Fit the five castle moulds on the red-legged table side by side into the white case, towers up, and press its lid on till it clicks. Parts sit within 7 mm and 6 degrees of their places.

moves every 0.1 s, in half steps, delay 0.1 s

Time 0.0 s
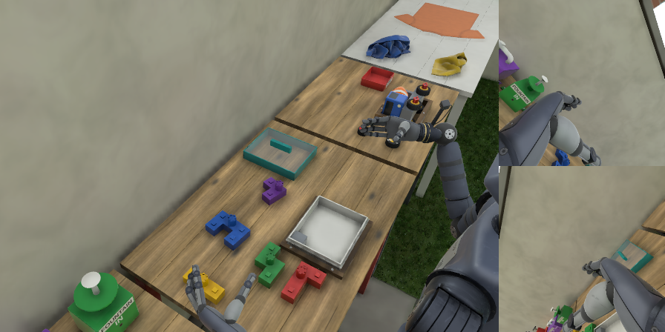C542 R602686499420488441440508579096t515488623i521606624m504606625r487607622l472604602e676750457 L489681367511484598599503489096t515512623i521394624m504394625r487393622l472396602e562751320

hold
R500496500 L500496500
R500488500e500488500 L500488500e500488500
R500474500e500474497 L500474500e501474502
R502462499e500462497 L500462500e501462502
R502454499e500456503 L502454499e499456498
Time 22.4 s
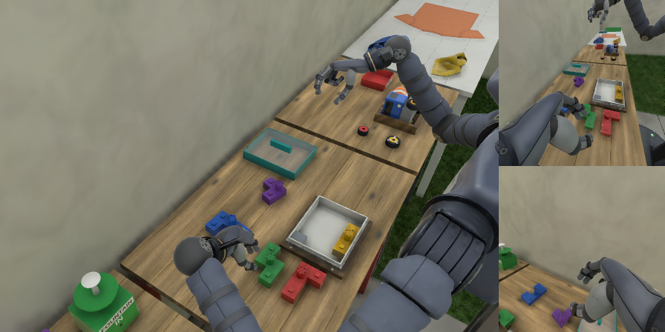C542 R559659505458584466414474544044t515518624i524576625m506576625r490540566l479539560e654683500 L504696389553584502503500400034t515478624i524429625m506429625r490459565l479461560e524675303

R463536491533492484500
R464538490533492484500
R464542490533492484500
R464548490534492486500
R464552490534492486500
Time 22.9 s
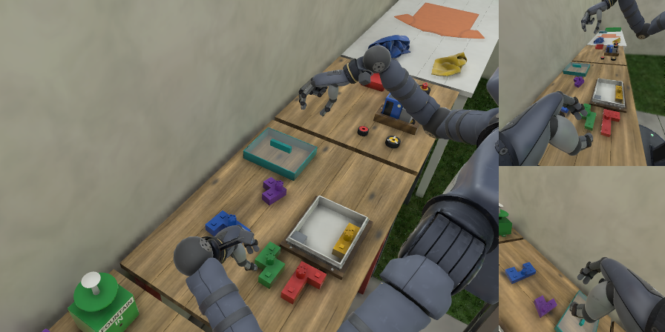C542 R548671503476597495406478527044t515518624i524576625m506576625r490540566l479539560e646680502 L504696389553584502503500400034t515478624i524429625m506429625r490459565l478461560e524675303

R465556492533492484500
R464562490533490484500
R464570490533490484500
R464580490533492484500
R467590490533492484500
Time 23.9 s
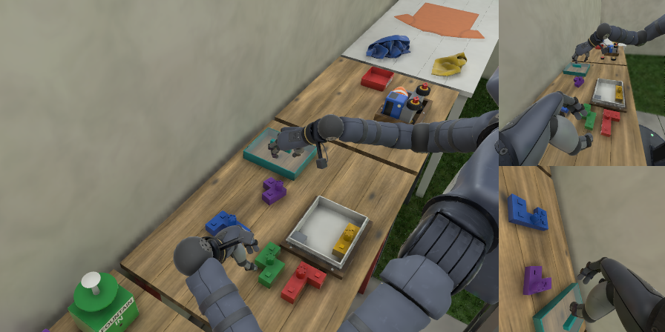C542 R531716501499587550400497503044t515518624i524576625m506576625r490540566l479539560e633688493 L504696389553584502504500400034t515478624i524429625m506429625r490459565l479461560e524675303

R490600497510498497500
R493582498506498498500
R497558500
R500534500
R503516500
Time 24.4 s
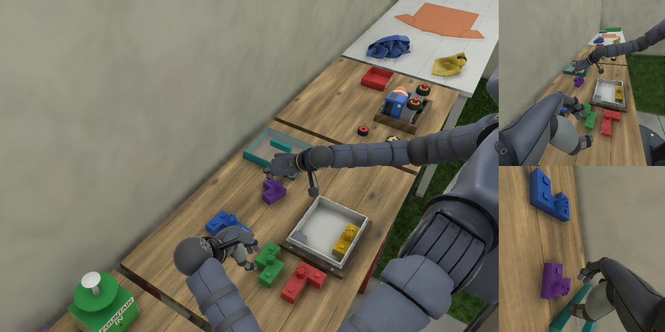C542 R529737501501583556400500501044t515517624i524576625m506576625r490540566l479539560e632694486 L504696389553584502504500400034t515478624i524429625m506429625r490459565l479461560e524675303

R502506499
hold
R500500500
hold
R501504502
R501512504500502500500
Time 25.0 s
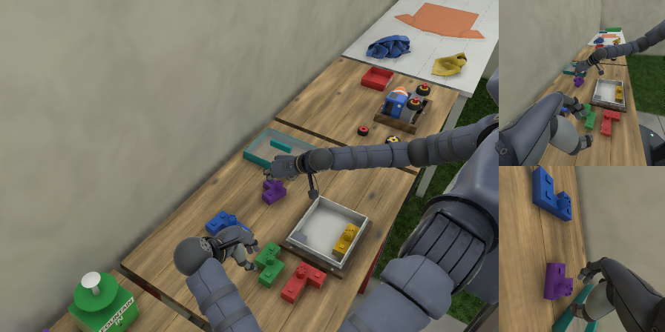C542 R529740501501583555400500501044t515517624i524576625m506576625r490540566l479539560e632695485 L504696389554584502504500400034t515478624i524429625m506429625r490459565l479461560e524675303

R501520504t500503500i500499500m500499500
R501526502t501509499i500496500m500496499r500500498l500500499
R501530502t500503500i500499500m500498500r500500499l500500499
R500528500t500509499i500495500m500495499r500500498l500500498
R500522500t499502500i500495500m500496500r500500501l500500501
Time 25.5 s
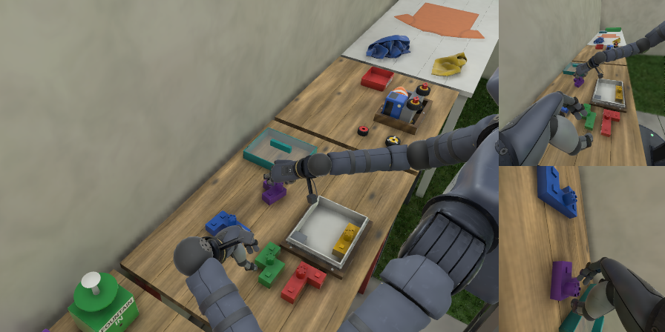C542 R529746502501583555400500502036t515523624i524574625m506573625r490540565l479539559e632697483 L504696389554584502504500400034t515478624i524429625m506429625r490459565l478461560e524675303

R500514500t500503500m500496500
R500508500t500502501i500495500m500496501
Ri500496500m500496500
Rt500503500i500495500m500495500
Rt500500499i500501500m500495500
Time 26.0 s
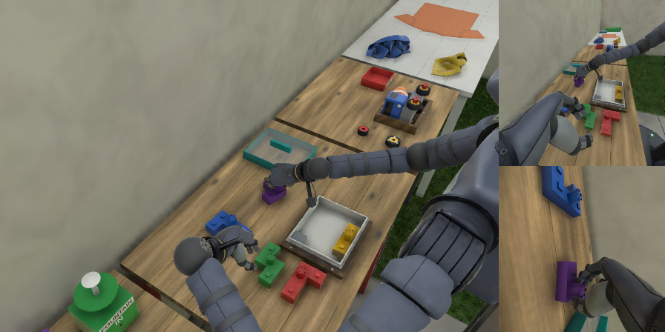C542 R529749501501583555400500502025t515527625i524567625m506567625r490540566l479539560e632697482 L504696389554584502504500400034t515478624i524429625m506429625r490459565l479461560e524675303

Rt500506498i500498499m500499499
Rt501516496i499494498m500495498r500500498l500500498
Rt502524493i499489497m500491496r500500497l501500497
R500500500m500490496r500500497
Ri498488497m500489496r500500497l501501497
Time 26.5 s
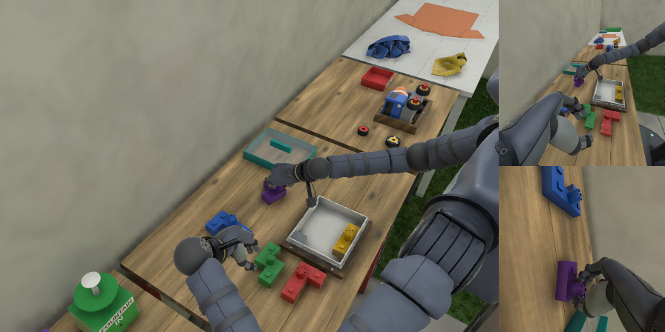C542 R529749501501583555400500502021t515530624i524566625m506566625r490540564l479539558e632697482 L504696389554584502504500400034t515478624i524429625m506429625r490459565l479461560e524675303

Rr500500497
Rt502522493r500500497l500500498
R502488499t502523492m499489495r500500497l500500498e500494510
R502468499i498488496l500500498
R507446499500492500500i498487496m499488495r500501497l500501498
R515430493500478500500l500501498
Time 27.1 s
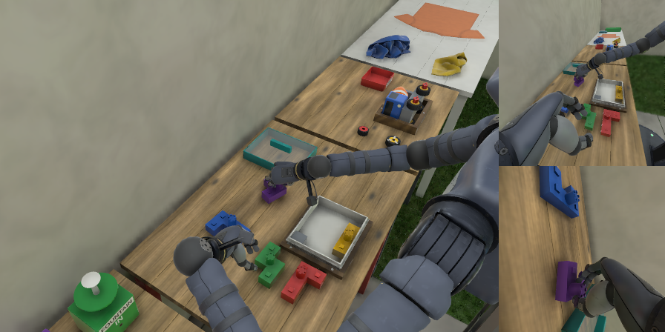C542 R529746501501583555400500502021t515530624i524566625m506565625r490540559l479540554e632696484 L504696389554584502504500400034t515478624i524429625m506429625r490459565l479461560e524675303

R524432491500470500500
R529454488500466500500t502524491r500501499l500501499
R529476488499464498500
R527488489499462498500
R527496489498462501500t502523492r499501499
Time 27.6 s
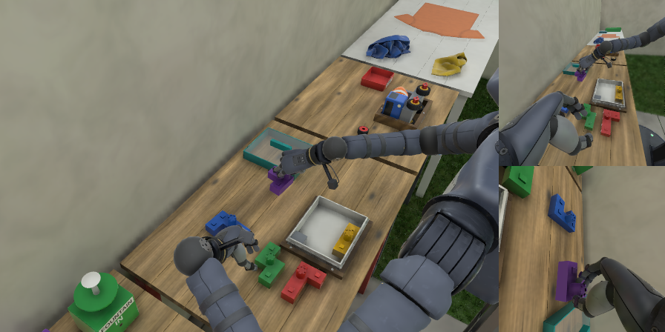C542 R535732499486583554403500475020t515530624i524566625m505565625r490541557l478541551e643689494 L504696389554584502504500400034t515478624i524429625m506429625r490459565l479461560e524675303

R527500489497462500500
R527500489499464498500
R527498489500464500500
R527500489500462500500
R527500489499462498500
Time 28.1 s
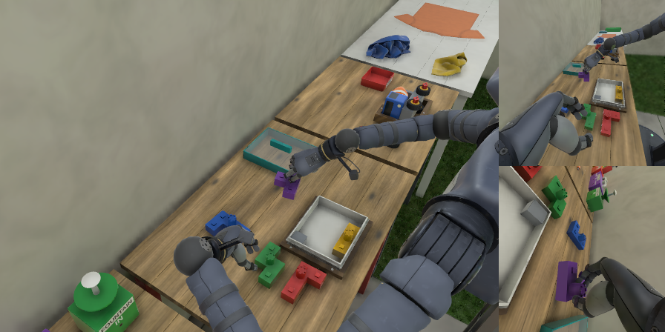C542 R541731495469583545418500443020t515530624i524566625m505565625r490542556l478542551e653680502 L504696389554584502504500400034t515478624i524429625m506429625r490459565l479461560e524675303

R525500490497464500500
R527500492497464500500
R527500492499462498500
R525500490499462498500
R526500487499462498500
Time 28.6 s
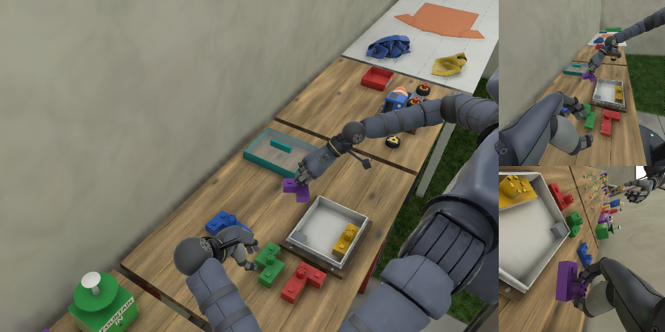C542 R548731492456584531443500418020t515530624i524566625m505565625r490542556l478542551e657669508 L504696389554584502504500400034t515478624i524429625m506429625r490459565l479461560e524675303

R527500489500462500500
R525498490500462500500
R524500489499462498500
R524500489499464498500t501523492r500501500
R524500489500464500500
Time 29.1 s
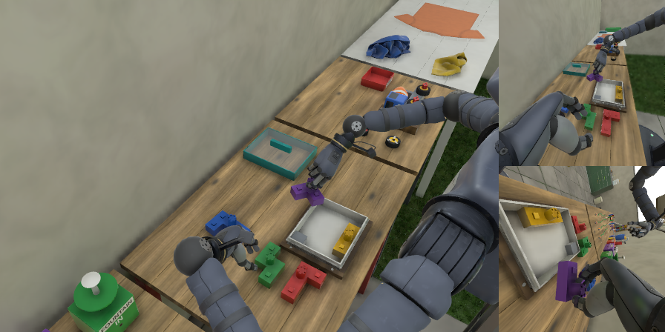C542 R555731488448584514475500403020t515530624i524566625m505565625r490542556l478542551e659669508 L504696389553584502504500400034t515478624i524429625m506429625r490459565l478461560e524675303

R524500491500462500500e491496502
R525500490499462498500
R524500491499464498500
R523504490500464500500
R521510491502466499500
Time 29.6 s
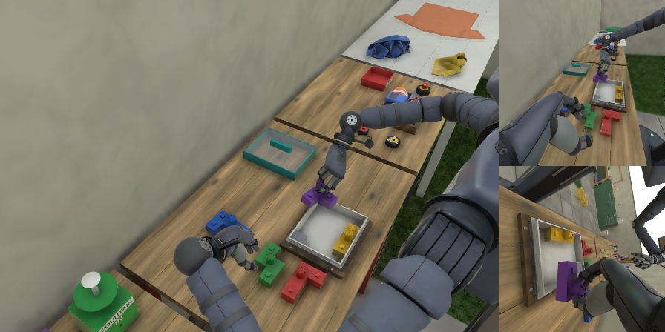C542 R562731485447585494509499400020t515530624i524566625m505565625r490543556l478542551e657669508 L504696389553584502504500400034t515478624i524429625m506429625r490459565l479461560e524675303

R517516492502474499500
R511520494499482498500
R506518498
R503512500500498500500
hold
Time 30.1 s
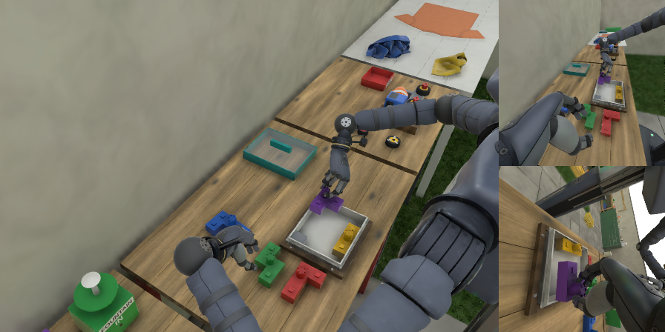C542 R565735483450585483530499405020t515530624i524566625m505565625r490543556l478542551e653671507 L504696389554584502504500400034t515478624i524429625m506429625r490459565l479461560e524675303

hold
hold
R498498501500498497500
R500500503502498496500
R500502503
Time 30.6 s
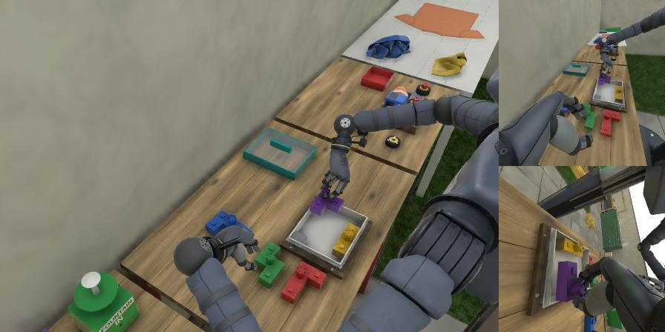C542 R566736483450585483531499405020t515530624i524566625m505565625r490543556l478542551e653671507 L504696389553584502504500400034t515478624i524429625m506429625r490459565l479461560e524675303

R498506501502498499500
R500510500
R500512500
R501514502
R500514503
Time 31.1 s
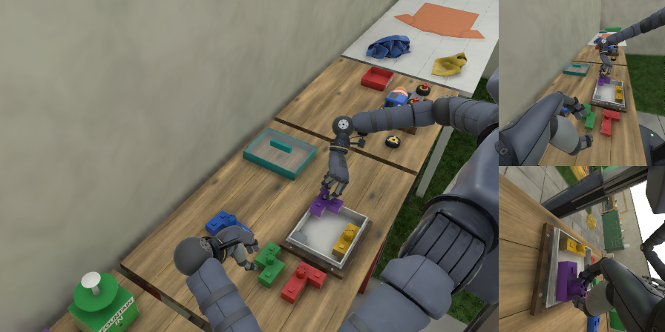C542 R565739483452586484532500405020t515530624i524566625m505565625r490543556l478542551e651672507 L504696389554584502504500400034t515478624i524429625m506429625r490459565l479461560e524675303

R498516501
R500520500
R500524500e493504498
R501524502
R501520502
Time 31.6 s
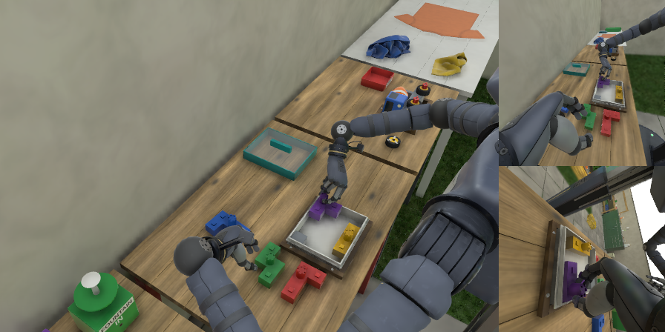C542 R565744484452586484532500405020t515530624i524566625m505565625r490543556l478542551e650674506 L504696389554584502504500400034t515478624i524429625m506429625r490459565l479461560e524675303

R501518502t500522492
R498512501
R500506500
hold
hold
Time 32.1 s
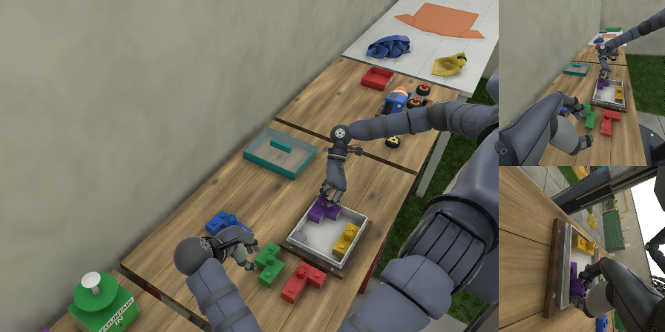C542 R565748484452586484532500405020t514530624i523565625m505565625r490543556l478542551e649675505 L504696389553584502504500400034t515478624i524429625m506429625r490459565l479461560e524675303

hold
Rt501512497i499493498m500494498
Rt501500500i500499500m500499500
Rt500499500i500502500m500501500
Rt500498500i500503500m500503500
Rt499497500i500504500m500504500
